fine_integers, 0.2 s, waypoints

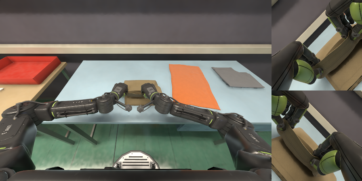R 488 -50 911, 47 12 -88, 81 34 48, 0, tips 17 35 123, 21 47 125, 4 46 125, -12 47 122, -28 49 109. L 491 68 911, 47 -10 -88, -82 32 -47, 0, tips 17 -36 123, 22 -49 125, 4 -46 125, -13 -48 122, -28 -49 110. Base. Head 0 49. Camera 101 0 1377, 66 0 -75, 0 -100 0
48813,-5007,91081,15458,22844,5341,0,1702,3453,12309,2142,4717,12464,379,4569,12535,-1237,4683,12179,-2754,4904,10939,49056,6811,91056,-15726,22655,-5096,0,1691,-3596,12296,2194,-4892,12523,385,-4608,12545,-1299,-4756,12199,-2800,-4949,10951,0,0,0,13,8498

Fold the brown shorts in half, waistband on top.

48111,-5002,89829,15332,22596,5518,0,2068,7015,10391,1840,2542,11266,519,3503,11856,-1235,4746,12172,-2724,4918,10934,48349,6777,89849,-15545,22450,-5284,0,2015,-7068,10447,1757,-2540,11231,544,-3540,11910,-1295,-4829,12191,-2793,-4946,10951,-2,-1,0,29,8498
